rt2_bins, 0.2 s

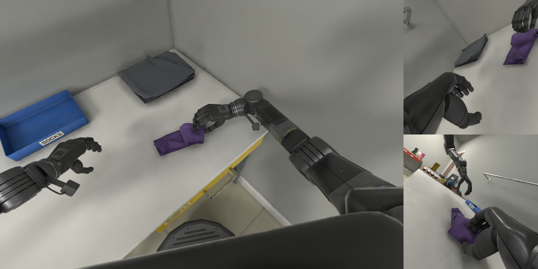R 479 -85 829, -4 61 -79, -4 79 61, 30, tips 15 24 124, 21 70 125, 4 69 125, -12 69 122, -27 71 109. L 386 284 887, 24 -9 -97, -91 32 -26, 48, tips 15 -15 125, 21 -79 125, 4 -78 125, -13 -79 121, -27 -81 109. Base. Head -10 56. Camera 65 -11 1432, 54 -10 -83, -17 -99 0

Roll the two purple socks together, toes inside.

0 127 130 127 128 128 128 195 128 131 128 128 125 128 128 125 128 128 125 128 128 125 128 128 128 128 128 128 128 128 128 128 128 128 128 128 128 128 128 128 128 128 128 128 128 128 128 128 128 128
